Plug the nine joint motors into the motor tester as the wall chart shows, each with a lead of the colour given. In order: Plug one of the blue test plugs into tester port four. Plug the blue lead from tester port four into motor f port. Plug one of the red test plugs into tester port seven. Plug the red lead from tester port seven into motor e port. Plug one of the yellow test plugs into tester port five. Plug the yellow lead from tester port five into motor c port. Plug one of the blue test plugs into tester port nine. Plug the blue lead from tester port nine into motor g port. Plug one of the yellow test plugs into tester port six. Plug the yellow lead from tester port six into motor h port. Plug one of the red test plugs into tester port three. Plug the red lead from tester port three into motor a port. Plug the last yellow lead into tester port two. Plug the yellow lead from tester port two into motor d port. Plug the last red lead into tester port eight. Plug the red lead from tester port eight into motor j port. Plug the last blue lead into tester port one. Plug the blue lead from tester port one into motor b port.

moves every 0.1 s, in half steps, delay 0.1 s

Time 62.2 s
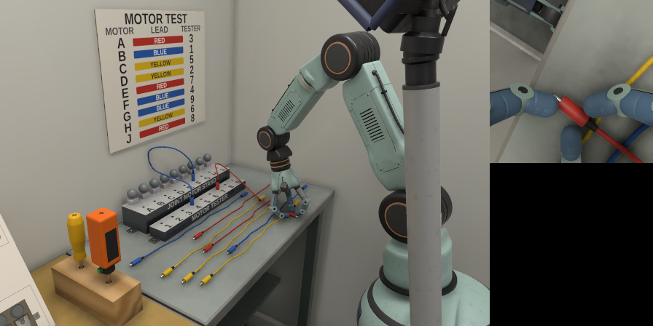C522 R541645512528594481422534552024t500479633i517510633m483510633e560522477

R498504495i502502501
R496502494
R496504494
R497506496m502501499
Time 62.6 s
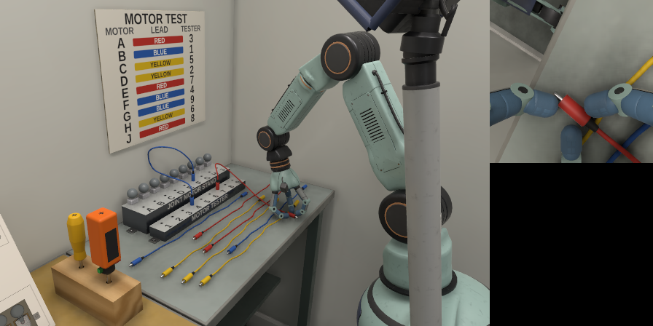C522 R541645511528594481422534552024t500479633i518510633m483510633e560522477

R499506497
hold
Ri501502501
Rm502502500
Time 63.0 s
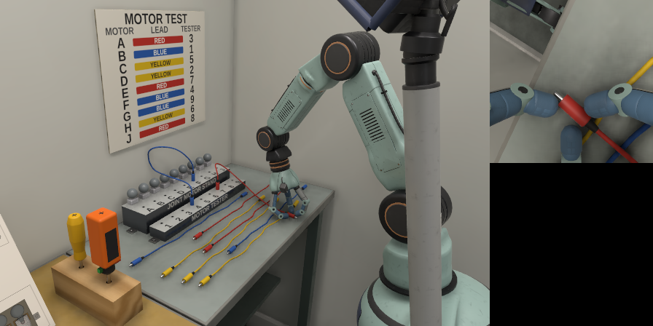C522 R541645511528594481422534552024t500479633i518510632m483510632e560522477

hold
hold
hold
hold
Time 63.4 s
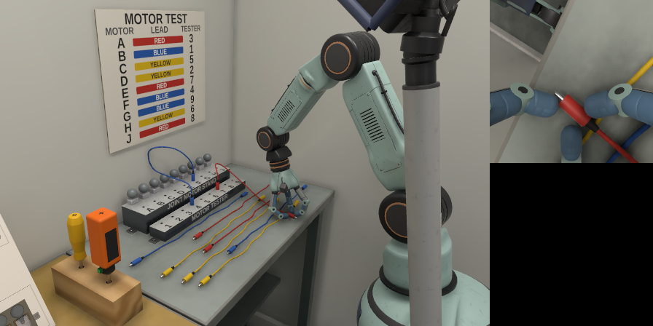C522 R541645511528594481422534552024t500479633i517510632m483510632e560522477

hold
hold
Rt500505500i496499501m505499500
Ri496498500m504498500
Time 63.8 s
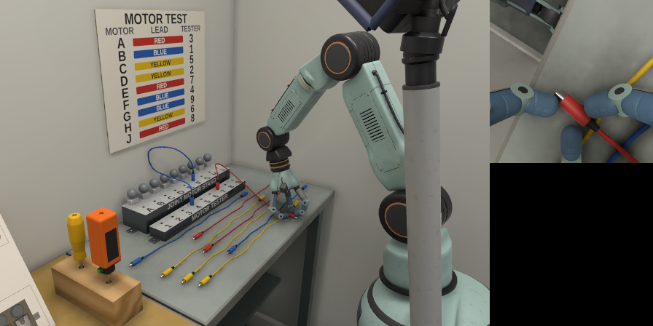C522 R541645511528594481422534552024t500479633i517510632m483510632e560522477

Rt500505499i496498500
Rt500500499i499500499m501500499
Rt500506496i491495494m509496494
Rt500511493i484492489m516492489
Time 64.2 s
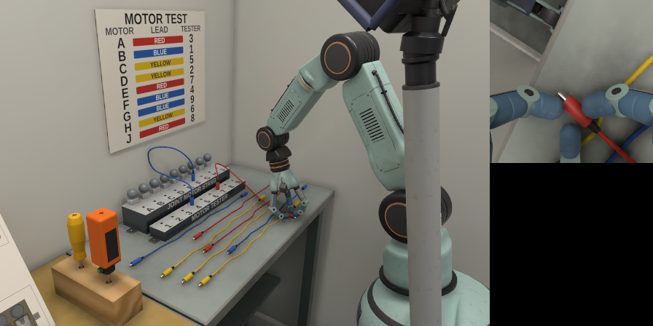C522 R540645511528594481422534552019t500484633i516509633m484508633e560522477

R501504498t500514491i480490485m520490485
Rm517492488
hold
Rt500510494i482488486
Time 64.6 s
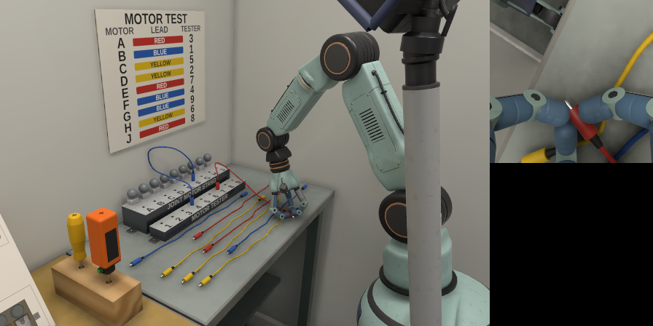C522 R541645510528594481422534552007t500490629i512508631m490500628e560522477

R499500502m515498491
R499492502t500511494
R500480500i482488484m516498490
R500460500t500508496i486490488m514498492
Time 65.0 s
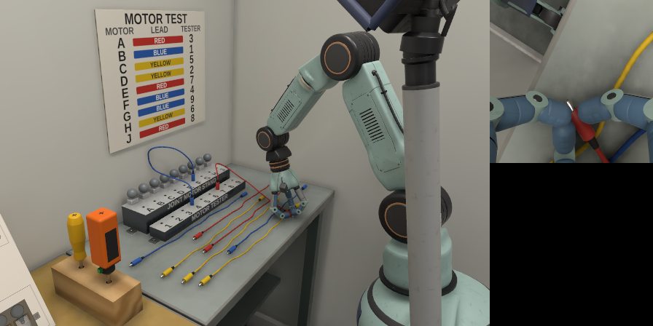C522 R540644510528594481422534552002t500493628i509507631m491499628e560522476

R500454500t500507496i490492491m514496492
R500470500t500497504i503500504m500504504
Rt500500504i500498504m502503504
Rt500502503m503502503
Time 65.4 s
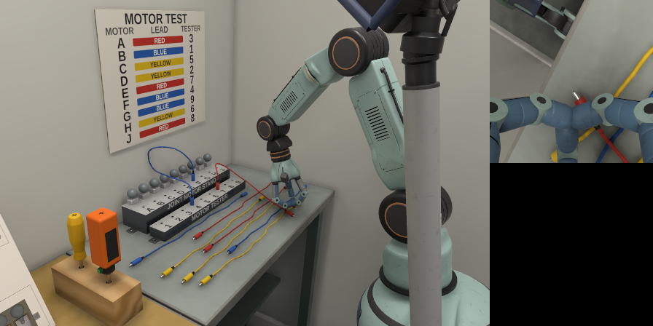C522 R541637510528594481422534552000t500493630i505504630m492501629e563519473

R500500500t500504501i497498500m504500501
Rt500497500i503501499m499502500
R494494504t500486500i511505498m491506499
R485486508m491506499
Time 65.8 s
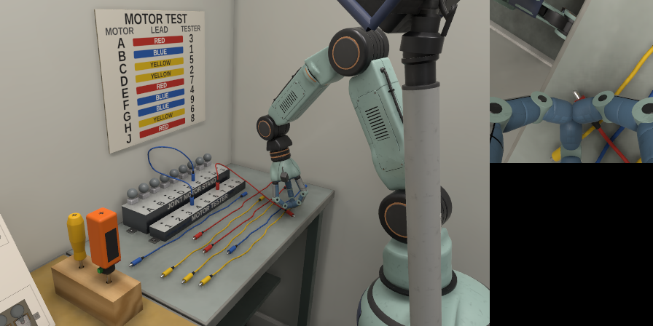C522 R541636510528594481422534552001t500493634i507505634m492504634e563519473

R483484512t500492499
R486486511
R490492506
hold
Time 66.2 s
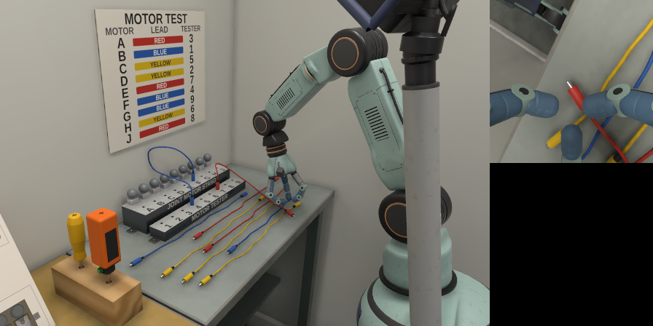C522 R537633513528594481422534552023t500480633i517509632m483510633e563519473

R500500500
hold
hold
R500502500500504500500
R502506501500510500500
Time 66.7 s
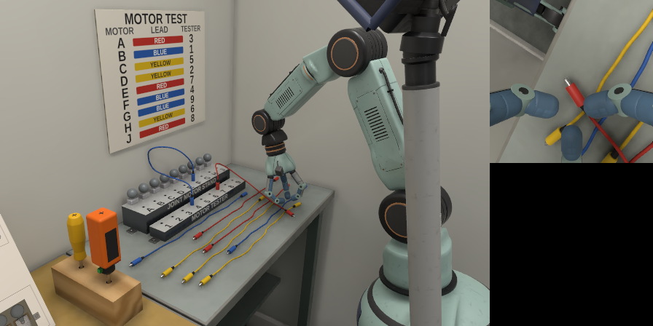C522 R537633513528594481422534552023t500480632i517510632m483510633e563519473

R504512502500518500500
R506516501500528500500
R506518501500534500500
R508518502502536501500
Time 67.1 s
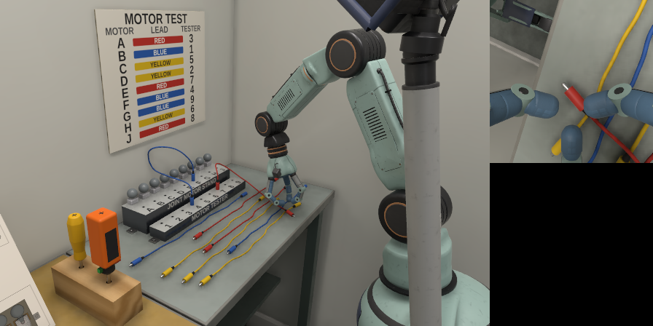C522 R538636513525594476432534565023t500480632i517510632m483510633e562520475

R508518502502534501500
R506520501500534500500
R504522500500528500500
R504522502500520500500
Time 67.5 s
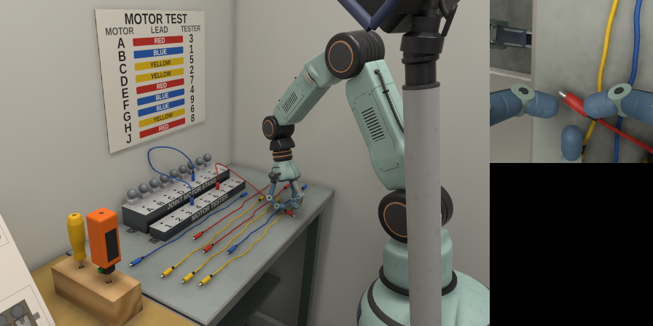C522 R539640513518594471451534580023t500480632i517510632m483510633e563521478

R502522501500512500500
R503524499
R500518500
Ri500501501
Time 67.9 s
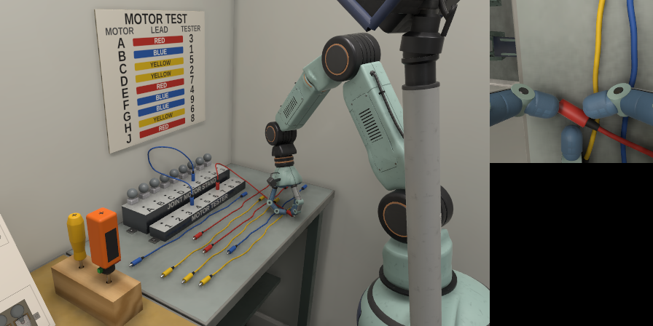C522 R539645513516594470457534584023t500480632i517508631m483510633e562523481

hold
Ri501503503
Rt500504500i499502503m503499500
Rt500501500i497501502m504498500
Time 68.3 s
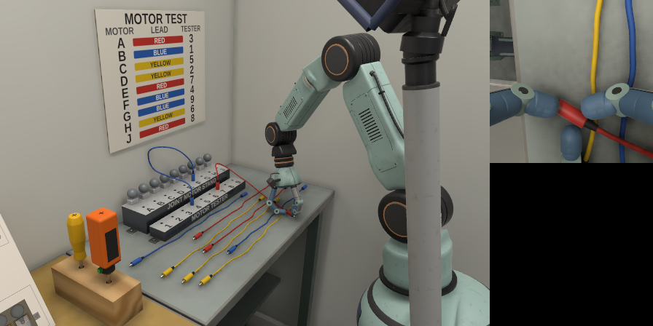C522 R539645513515594470457534584022t500480632i517508630m483510632e561523481

R503504499i497500502
Rt500499500i497500502m504498500
Rt500499500i497500502m504498500
Ri497500502m504497500
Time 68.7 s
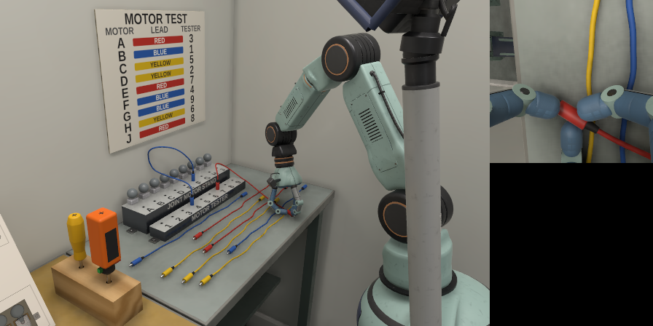C522 R539645513515594470457534584016t500481632i513506631m488507633e561523481

Rt500505498i496500499m505497497
Rt500506498i495499498m506497496
Rt500506497i494499497m507497495
Rt500506498i494498497m507496495
